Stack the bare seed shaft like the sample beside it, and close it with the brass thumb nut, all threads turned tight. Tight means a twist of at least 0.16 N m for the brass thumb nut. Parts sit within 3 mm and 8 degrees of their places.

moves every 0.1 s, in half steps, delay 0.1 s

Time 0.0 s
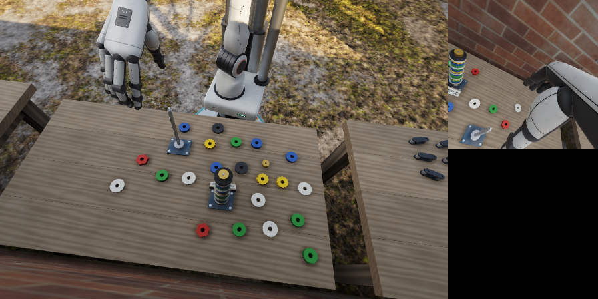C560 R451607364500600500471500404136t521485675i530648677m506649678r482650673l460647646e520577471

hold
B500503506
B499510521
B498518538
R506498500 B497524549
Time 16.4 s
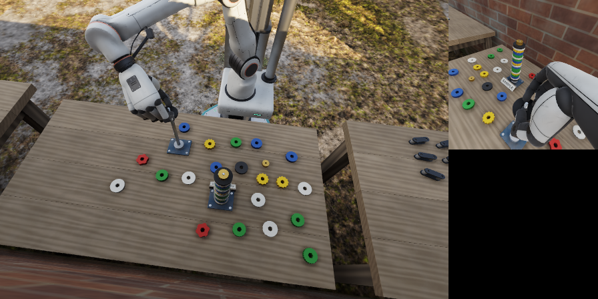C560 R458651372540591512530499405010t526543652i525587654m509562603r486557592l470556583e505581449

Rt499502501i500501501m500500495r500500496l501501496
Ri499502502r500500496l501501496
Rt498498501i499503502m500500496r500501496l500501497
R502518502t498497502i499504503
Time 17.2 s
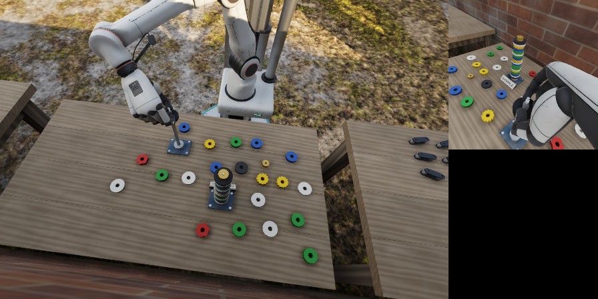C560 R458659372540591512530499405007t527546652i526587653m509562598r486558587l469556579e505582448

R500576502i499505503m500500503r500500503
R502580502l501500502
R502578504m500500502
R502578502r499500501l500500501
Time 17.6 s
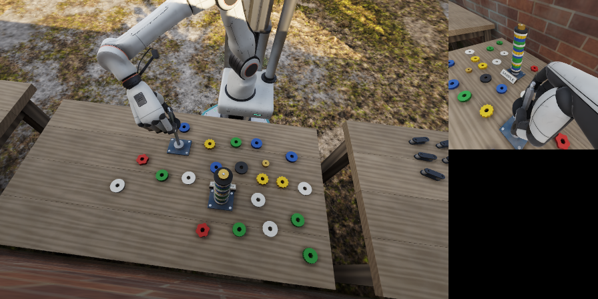C560 R458670372540591512530499405007t527545652i526587653m509562601r486558590l470556581e502583447

R502580502
R500580502m500500501r500499501
R500578504
R502578502m500500501l501500501
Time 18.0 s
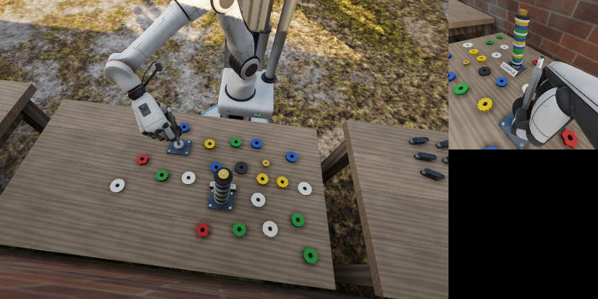C560 R458683372540591512530500405007t527546652i526587653m509562602r486557591l470556582e498585444

R502578502
R502578502
R502578502
R502572504
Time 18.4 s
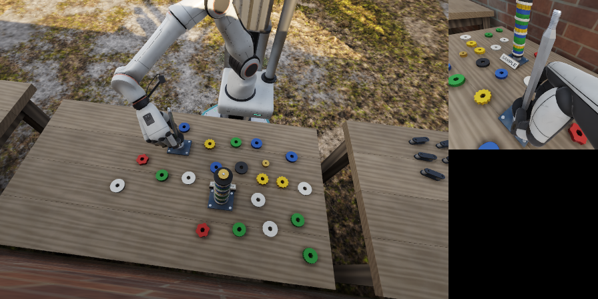C560 R458697372540591512530500405008t527545652i526587653m509562602r486557591l470556582e494587441

R502552504
hold
hold
R502516502
hold
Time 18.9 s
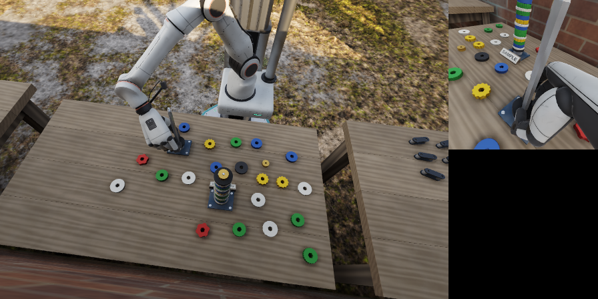C560 R458700372540591512530500405008t527545652i526587653m509562602r486557591l470556582e492588440

R502520502
R502524502
R502526504
R502526504
R502526502
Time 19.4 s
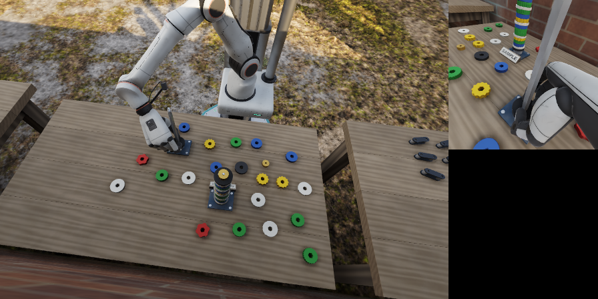C560 R458702372540591512530499405008t527545652i526587653m509562602r486557591l470556582e491589440

R502526502
R502526504
R502528504
R502530504
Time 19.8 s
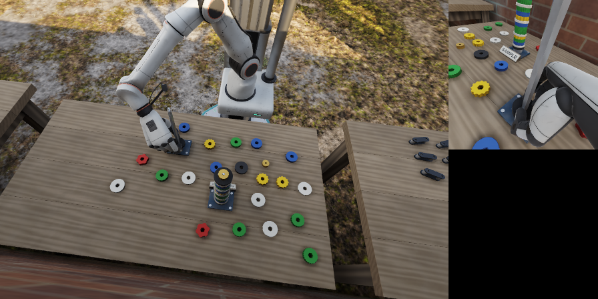C560 R458703372540591512530500404008t528546652i526588653m509562602r486557591l470556582e491589440

R502500500
R502500502
hold
hold
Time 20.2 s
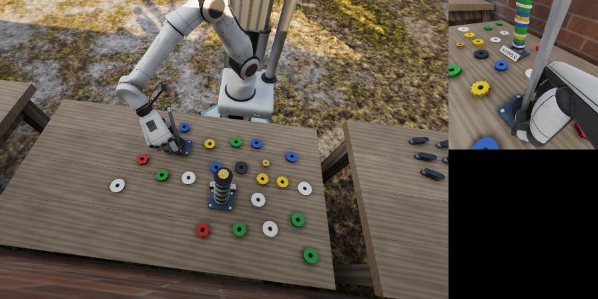C560 R458703372540591513530500405012t526543654i525591655m509562602r486557591l470556582e491589440

hold
hold
R504498504i499502501m500500501r500500501
R498488502t498494504i499506504l500500501
R476478492t497489506i498510506m500500503r500500502l500500502
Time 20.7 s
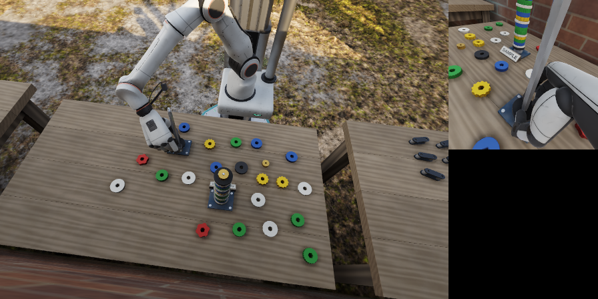C560 R458702373540591513530500405015t525541655i524593657m509562603r486557592l470556583e491589440

R450474476500504500500t495488506i497511505r500500502
R432480461500512498500t496491504i498508503
R424486447500520498500
R423494437500528500500
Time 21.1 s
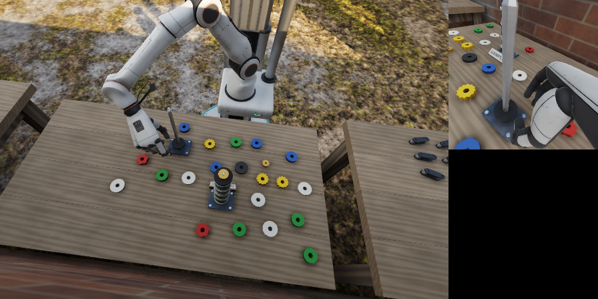C560 R441697362543590509519500402033t520528661i522604662m509562605r486557593l470556584e484594437

R427498433500532502500
R427496433498536502500t502500500
R425492435498536502500
R423490435498536504500
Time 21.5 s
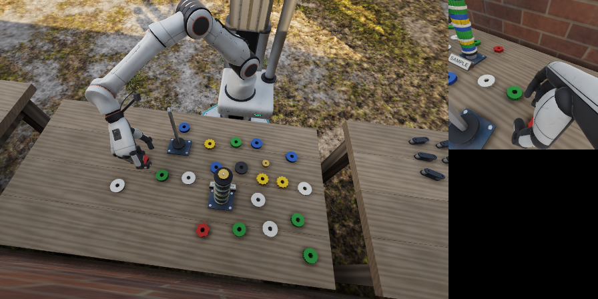C560 R427696349544590500497501400033t521529661i522604662m509562605r486557593l470556584e477601432

R427492435498536504500
R427496435496536504500
R427502437496536504500
R427514439498536504500
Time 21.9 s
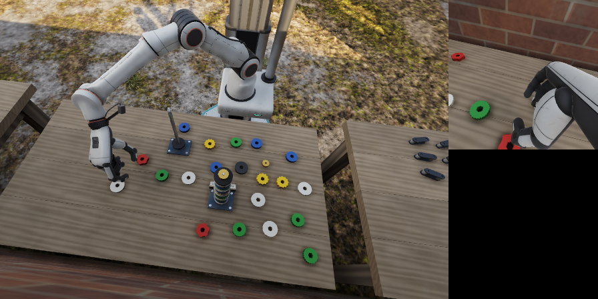C560 R410696334542590489472501404033t522529661i522604662m509562605r486557593l470556584e472609427

R434526445498532504500
R454536462498524502500
R476538480496516502500
R490524492
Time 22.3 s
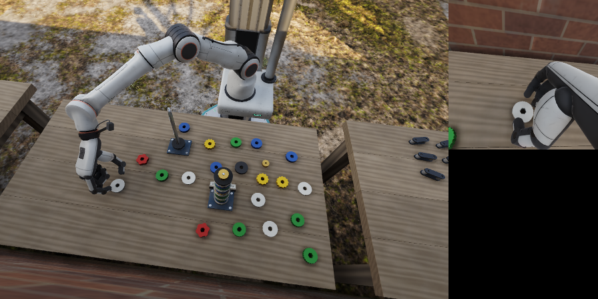C560 R399704325540590482456501410033t522529661i522604662m509562605r486557593l470556584e468617423

hold
R502498500
R502498500
R502500500500500502500
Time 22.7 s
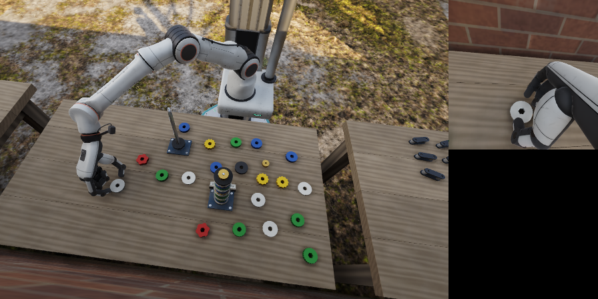C560 R399705324539590480454500411033t522529661i522604662m509562605r486557593l470556584e468617423

R502510500
R502522500
R502524500
R502516500
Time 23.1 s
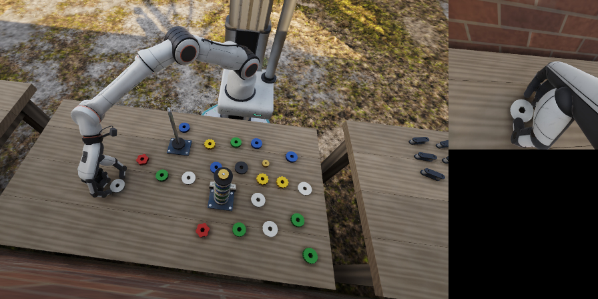C560 R399710324538590481455500411033t522529661i522604662m509562605r486557593l470556584e467618422

R502504502
hold
hold
hold
hold
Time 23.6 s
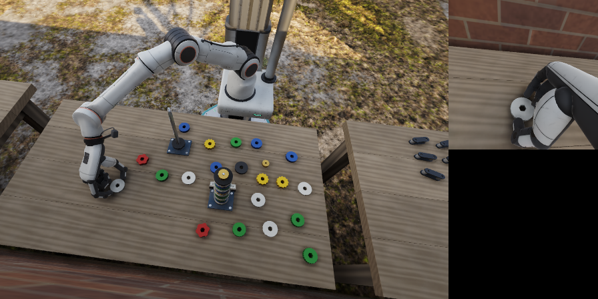C560 R399710324538590481455500411033t522529661i522604662m509562605r486557593l470556584e467618422

hold
R504496502
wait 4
R502500502
hold
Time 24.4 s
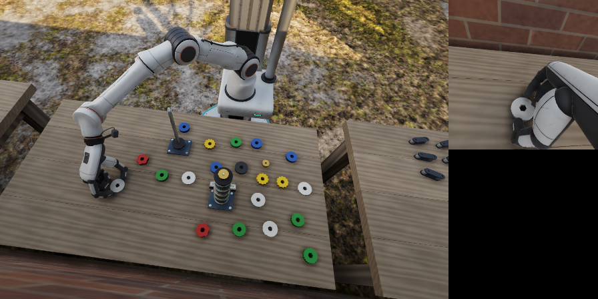C560 R399710324538590481455500411033t522529661i522604662m509562605r486557593l470556584e467618422

hold
hold
Rt501505493i501495494
hold
Ri501496495
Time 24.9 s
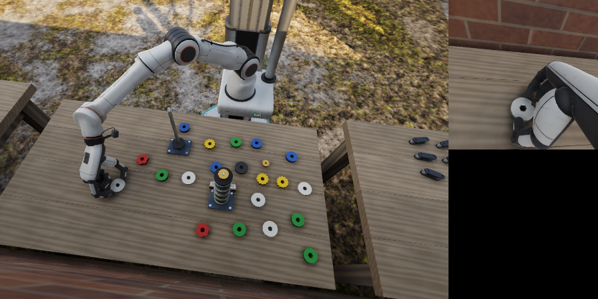C560 R399710324538590481455500411028t523532656i523602658m509562605r486557593l470556584e467618422

Rt499498503i500501500
Rt499501503i500496500m500500498r500500499l500500499
Rt500506502i501493499m500499495r500500496l500500496
Rt501510497i501491496l501501496
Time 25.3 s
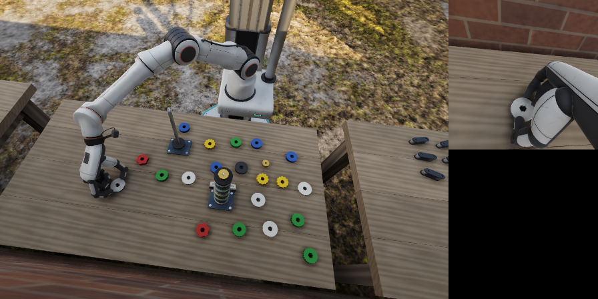C560 R399710324538590481455500411028t522531659i523600658m509562603r486557592l470556583e467618422

Rm500500495r500500496l501501496
Rm500500495r500500496l501501497
Rr500500496l501501497
R502496502i501492497m500500496r499501496l500501497
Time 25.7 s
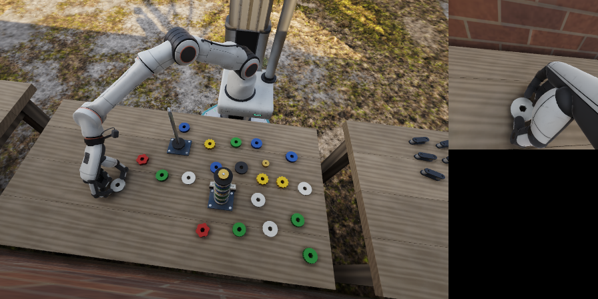C560 R399710324538590481455500411028t523531658i523601657m509561596r486557586l470557578e467618422

R502494502m500500496r499501496l500501497
R502492500
R502490500m500500496r500501496l500501497
R506474506
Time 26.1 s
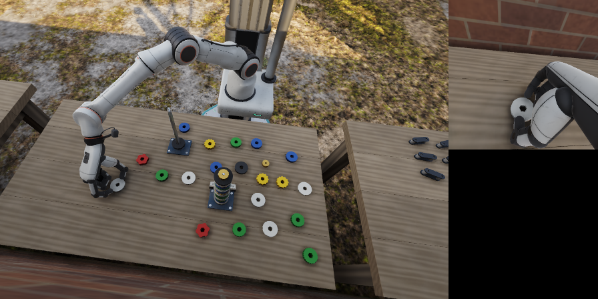C560 R399709324538590481455500411028t522531658i523601657m509561593r486558583l469559575e467618422

R516446514m500501497r500502497l500501497
R530422524
R544412536m500502499r499502499
R552412544
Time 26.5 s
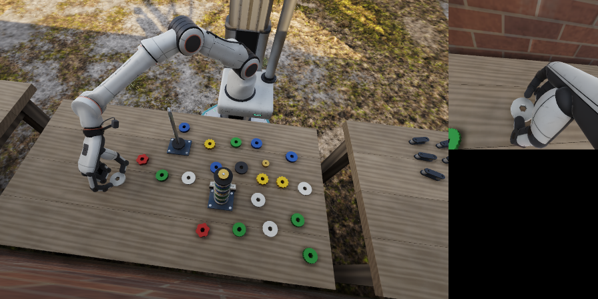C560 R405695329538590480454499411029t522531658i523601657m509563590r486560580l469560572e474606428

R556410548
R558414547
R562414549502496498500
R562416549
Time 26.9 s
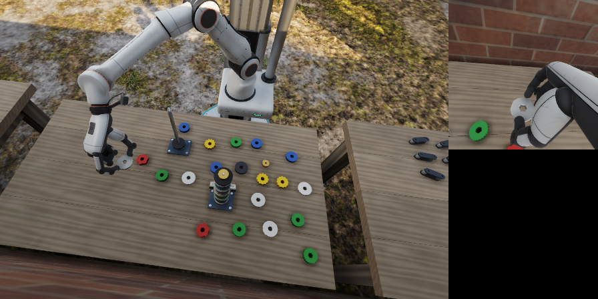C560 R418676339537591480454499411029t522531658i523601657m509564589r485560580l469560572e489591438

R560418549502494498500
R558414549502494498500
R556410550502494498500
R556410548
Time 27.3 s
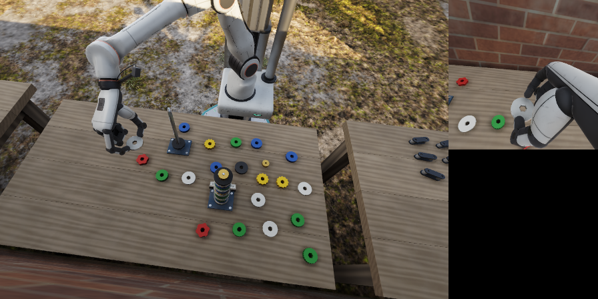C560 R430657349537591480456498410029t522531658i523601657m509564589r485560580l469560572e503582447

R556414546
R560418549502496498500
R566428555502494498500
R571446559502492498500
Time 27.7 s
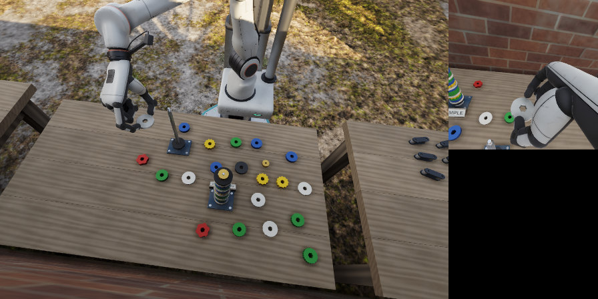C560 R445639362538591481458498409029t522531658i523601657m509564589r485560580l469560572e518577457

R573466561502490498500
R560492551502490498500
R542516536502492498500
R520522518504494496500
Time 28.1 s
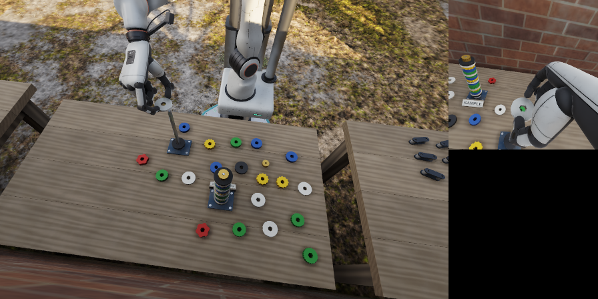C560 R456637371538591483463498407029t522531658i523601657m509564589r485560580l469560572e531576464

R506514508
R500504502
hold
hold
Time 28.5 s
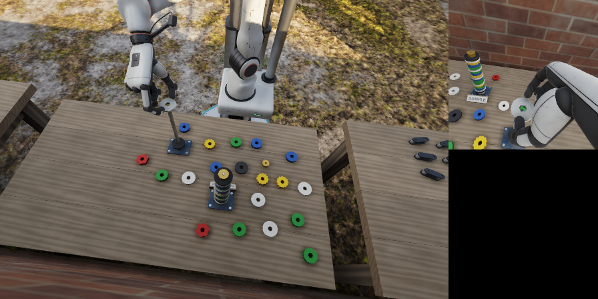C560 R457639372540590485464500407029t522531658i523601657m509564589r485560580l469560572e530576464

hold
hold
R500500500
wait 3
R500506498500498500500
R502512496500496500500
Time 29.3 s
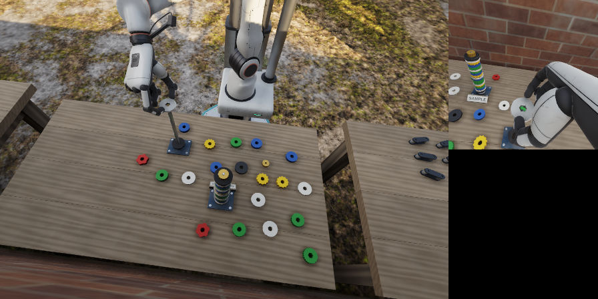C560 R457640372540590485465500406029t522531658i523601657m509564589r485560580l469560572e529576463

R502518498500496500500
R502522500
R500526502
R500526502
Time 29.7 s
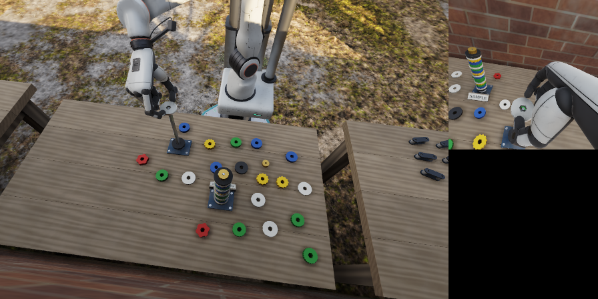C560 R457645372540590486467501406029t522531658i523601657m509564589r485560580l469560572e528576463

R500524500
R500524500
R500516500
hold
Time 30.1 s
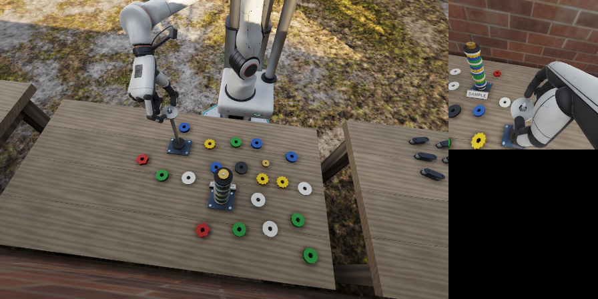C560 R457650372540590486466501406029t522531658i523601657m509564589r485560580l469560572e528576462

hold
R502536500
R502574500
R502594500
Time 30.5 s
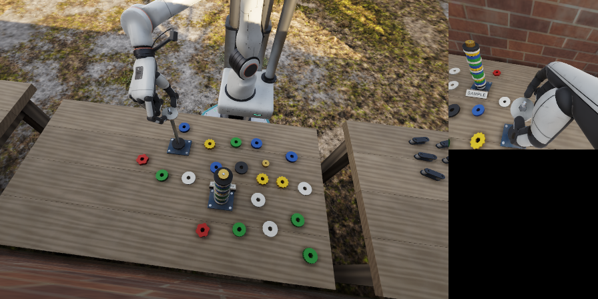C560 R457655372540591486467500406029t522531658i523601657m509564589r485560580l469560572e526577461

R502590500
R502588500
R502586500
R502588502
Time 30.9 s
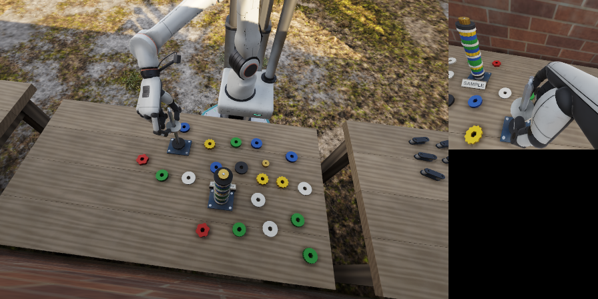C560 R457675372541590486467501406029t522531658i523601656m509564589r485560580l469560572e520577458

R502588502
R502586500
R502584500
R502558500
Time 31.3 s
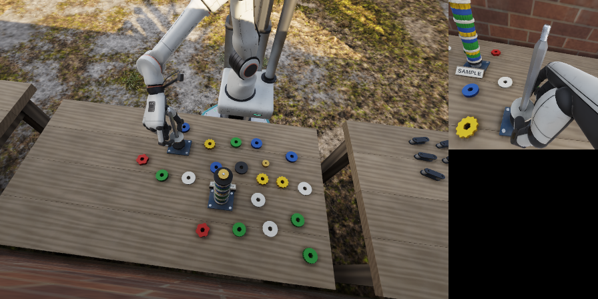C560 R457694372541590486467501406030t522531658i523600656m509564589r485560580l469560572e511579453

R502530500
R502512502
hold
R502500500
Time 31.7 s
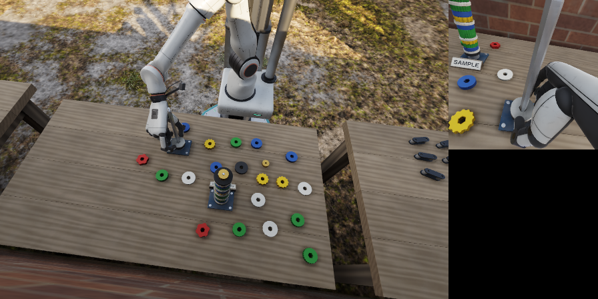C560 R457700372541590486467501406029t522531658i523601656m509564589r485560580l469560572e509580452

hold
Rt500507498i501494499
R500498500t500503500i500498500
R496496504t500499501i500501500
R472490516498502500500t500499502i500501501
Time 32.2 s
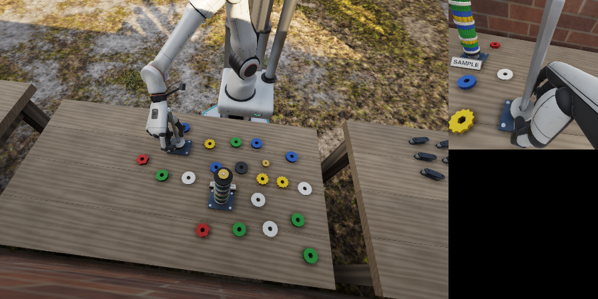C560 R457700372540590486467501406029t522531658i523601657m509564589r485560580l469560572e509580452

R452482532498504500500t499498503i499502503
R460482550500510500500t499498504i499504506m500499505r500499502l501498503
R485486562502514500500t498498502m500498510r500499505l500498504
R511490564500510500500t500499500m500498511r501496507l501497508
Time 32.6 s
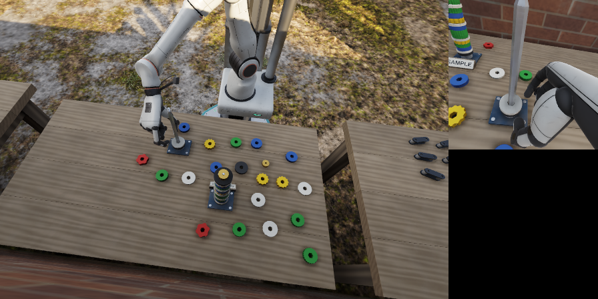C560 R449697380540590483461500408033t521529662i522604662m509563592r485560581l469559574e510579456

R531496562500506500500m500500509r500498508l500499505
R545508562502508500500i500499500m500500506r500500506
R549522560502512500500r500501505l501500502
R538536542502512500500m500500502r500500503l501500502
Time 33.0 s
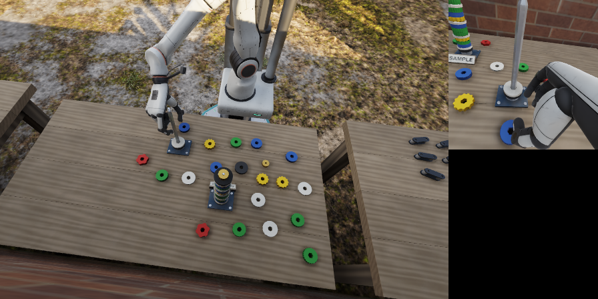C560 R457698395537590479453499412033t522529661i522605663m509562604r486558590l469557580e522577461

R522544524502506500500r500500503l501500502
R510530510r500500502l500500502
R502510502502500500500m500500501l500500502
R500500500
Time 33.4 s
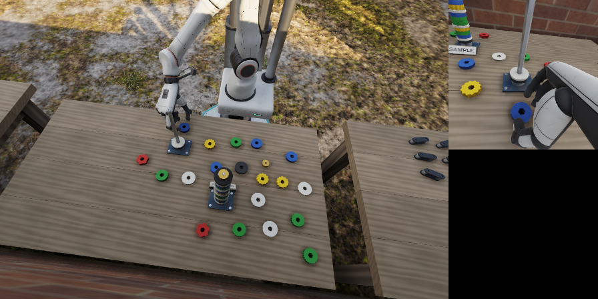C560 R460704398537590478450499413033t521529661i522604663m509562605r486558593l469557583e521577461

R502500500502500500500l501499501
Rl501499501
R500498500
R500502500
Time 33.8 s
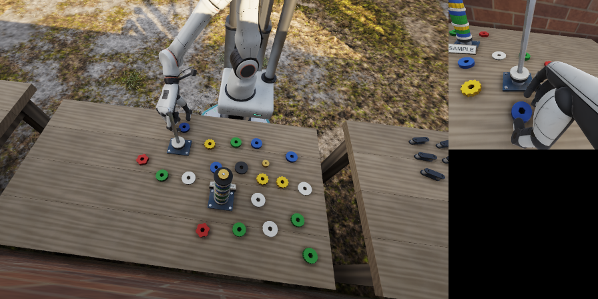C560 R460704398537591479450500413033t521529661i522604663m509562606r486557594l470556584e522577462

R500516500
R502530500
R502528500
R502518500
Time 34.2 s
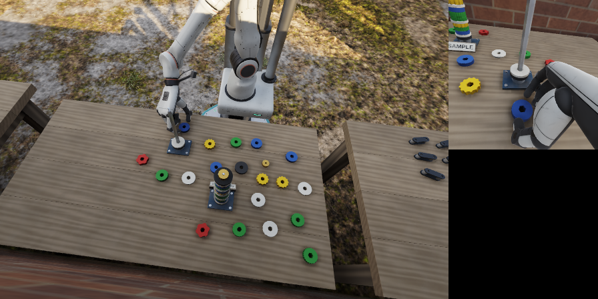C560 R460709398537590479450500413033t521529661i522604663m509562606r486557594l470556584e517577460

R500508500
hold
hold
Rt501502496i501498495
Rt500502500i500498500
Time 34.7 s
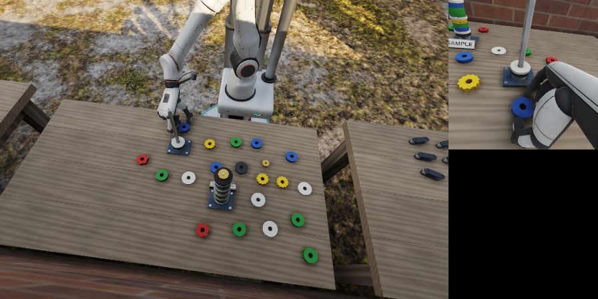C560 R460710398537591479450500413032t522529660i522604662m509562606r486557594l470556584e516577460

Rt500506499i500494499m500500496r500500497l500500498
Rt500510498i501491498m500499495r500500496l501501496
Rr500500496
Rt501508497m500500495r500500496l501501496
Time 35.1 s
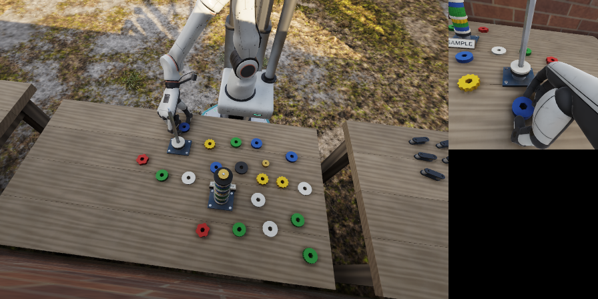C560 R460710398537591479450500413026t522533658i523600660m509561601r486557590l470557580e516578460

Rm500500495r500500496l501501497
Ri501493498r500500496l501501497
R500496500i501493497m500500496r500501496l500501497
R500492500t501508497m500500496r500501496l500501497
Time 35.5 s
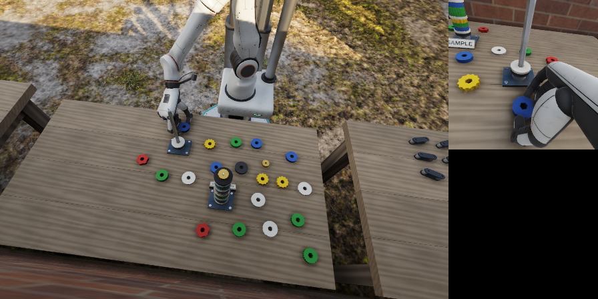C560 R460710398537591479450500413026t523533658i523600660m509561596r486558585l470558577e516578460

R500484500
R500462498m500501496r499501496l500501497
R498436494
R494414488
